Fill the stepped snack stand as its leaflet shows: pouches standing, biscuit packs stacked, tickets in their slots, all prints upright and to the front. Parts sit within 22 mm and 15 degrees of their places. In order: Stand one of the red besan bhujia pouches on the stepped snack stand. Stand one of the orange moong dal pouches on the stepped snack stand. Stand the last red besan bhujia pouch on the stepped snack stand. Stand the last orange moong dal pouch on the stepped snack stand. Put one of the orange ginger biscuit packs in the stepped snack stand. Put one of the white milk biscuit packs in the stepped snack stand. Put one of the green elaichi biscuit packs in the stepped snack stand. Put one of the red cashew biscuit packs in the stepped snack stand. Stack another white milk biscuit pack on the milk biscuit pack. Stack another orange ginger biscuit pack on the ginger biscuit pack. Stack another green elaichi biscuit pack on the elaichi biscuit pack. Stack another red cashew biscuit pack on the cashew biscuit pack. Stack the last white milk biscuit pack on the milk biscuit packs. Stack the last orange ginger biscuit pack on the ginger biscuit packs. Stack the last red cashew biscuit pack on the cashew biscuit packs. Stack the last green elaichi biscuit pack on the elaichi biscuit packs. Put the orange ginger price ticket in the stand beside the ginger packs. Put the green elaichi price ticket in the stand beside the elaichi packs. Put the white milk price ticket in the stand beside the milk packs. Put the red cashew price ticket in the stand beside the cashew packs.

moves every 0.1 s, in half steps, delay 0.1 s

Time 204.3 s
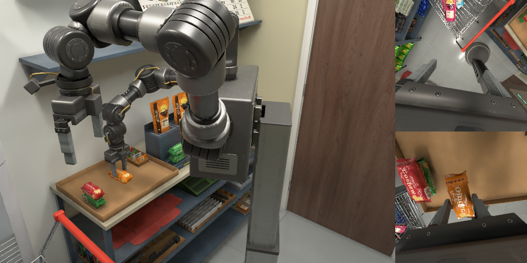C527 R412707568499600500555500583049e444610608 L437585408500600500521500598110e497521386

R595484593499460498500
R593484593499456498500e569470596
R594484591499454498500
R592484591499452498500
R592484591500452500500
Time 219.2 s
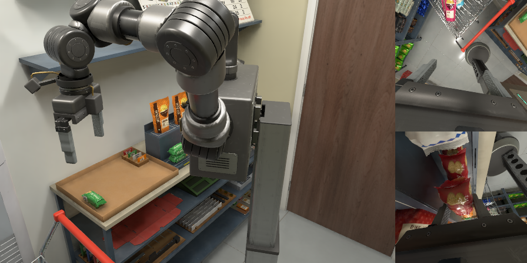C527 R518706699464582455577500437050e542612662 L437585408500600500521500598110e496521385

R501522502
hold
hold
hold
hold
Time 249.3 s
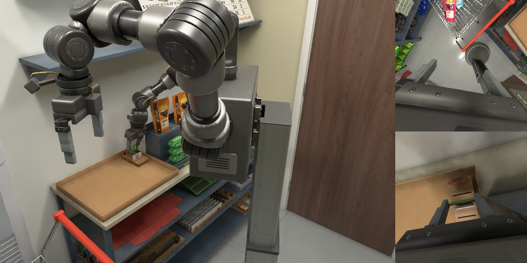C527 R413716642473594523563499577059e477613647 L437585408500600500521500598110e496521385

R594488424503500495500
R601500418505502494500
R604506417505502494500
R604508417505500494500
R607508418505500494500e470520476
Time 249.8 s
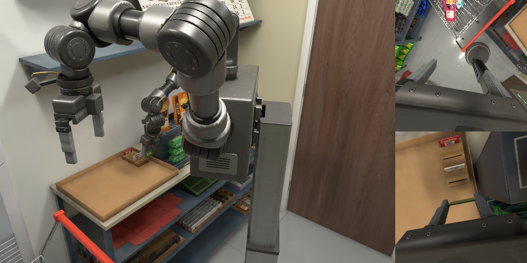C527 R437714623476594526564495577059e481613649 L437585408500600500521500598110e496521385

R609508426505500494500e457524463
R616508449507500494500
R624508482507500494500e484530480
R616508532505502494500e538512522
R603508571503502495500e605494565
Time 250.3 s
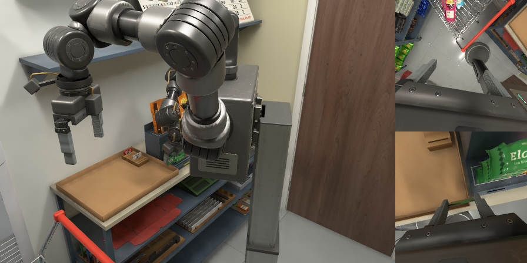C527 R466716611480593530563489577059e474619643 L437585408500600500521500598110e496521385

R584510585e656488583
R563512577502500499500e659488571
R543516558
R524520537
R511526522
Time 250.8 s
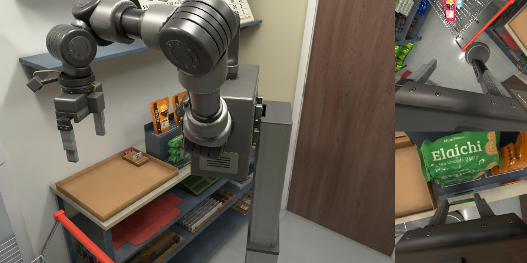C527 R484720630482593532564486576059e506617659 L437585409500600500521500598110e496521385

R507528515
R505522509
R504512505
hold
R500502500
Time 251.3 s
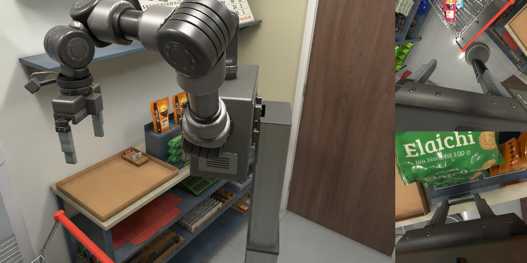C527 R485725633482593532563486576059e514618660 L437585408500600500521500598110e496521385

hold
R499500498
hold
hold
hold
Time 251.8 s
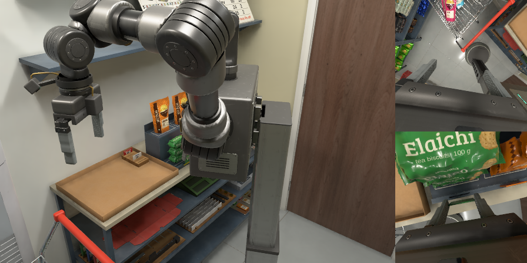C527 R485725632482593532564486576059e514618660 L437585408500600500521500598110e496521385

hold
R490504507502498501500
R481508514503498503500
R484510511
R495508504
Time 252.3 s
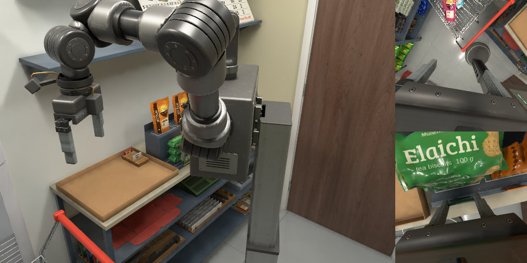C527 R483726634481592533563486576059e514619660 L437585408500600500521500598110e496521385

R498504501
R497502503
R495500504
R495500504
R494500502
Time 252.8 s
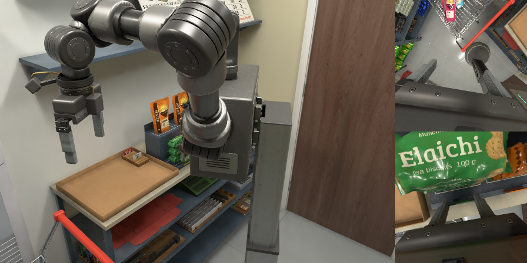C527 R482727634481593533563486577059e514619660 L437585408500600500521500598110e496521385

R496502499
R494502495
R496502495501500502500
R498504494495500506500
R499504498490500509500
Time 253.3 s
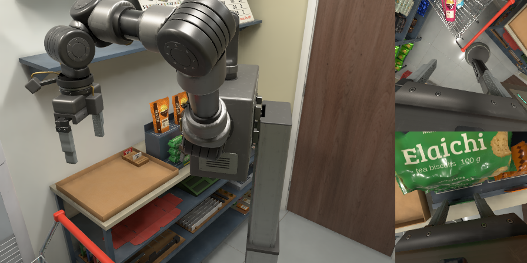C527 R482728634480592533563487577059e513620660 L437585408500600500521500598110e496521385

R501504502486500510500
R501502502488500510500
R501504504492500509500
R501506504493500506500
hold
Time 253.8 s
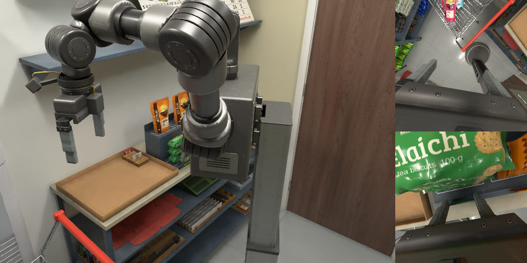C527 R482729634473593524563498577059e523618661 L437585408500600500521500598110e496521385

R499502502
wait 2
R501506502
R500508500502500501513
R498506501
R498502501500500500500
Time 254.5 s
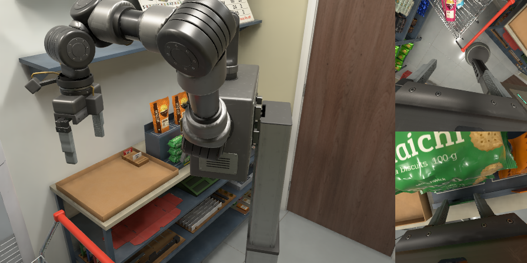C527 R482730634472593523563500577067e524618661 L437585408500600500521500598110e496521385

hold
R502498499
R501482496
R497464490
R489454472500498500500
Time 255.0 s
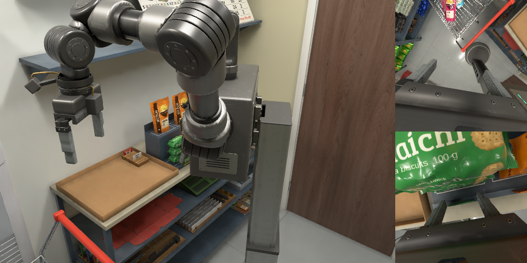C527 R482729634472593523563500577072e525617662 L437585408500600500521500598110e496521385

R478458448500496500500
R461472420499494498500e409518488
R443486400499492498504e350534468
R422494394499488498500e313536439
R411496399501488498500e304528419
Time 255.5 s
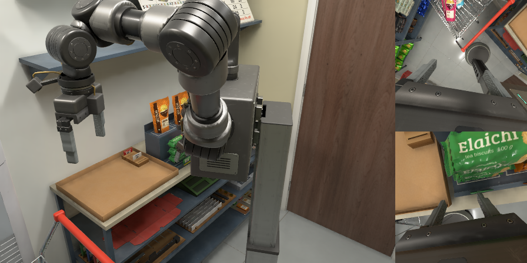C527 R475720618471593521560501580072e509619659 L437585408500600500521500598110e496521385

R396494412502488499500e327514410
R388494427502486499500e367498419
R381494446499486498500e408484438
R375494458499486498500
R373494467499486498500
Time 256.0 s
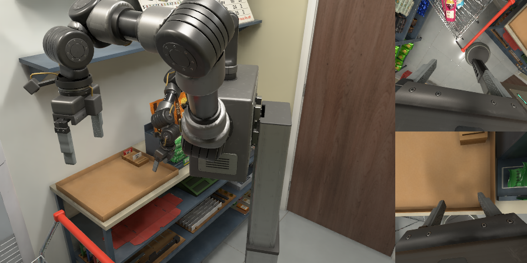C527 R447719597469593518550500587076e471621640 L437585408500600500521500598110e496521385

R367494469500486500500
R368494471498486501500
R370492470498486501500e451486448
R368490471500486500500
R371492472500488500500
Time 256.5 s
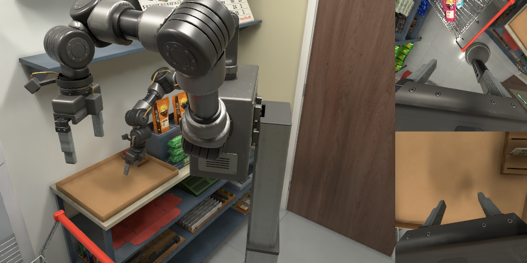C527 R413718589468594513538500592076e458618627 L437585408500600500521500598110e496521385

R377494474500490500500
R391494478498492501500
R418496483501494502500
R445496489501496502500
R473498493
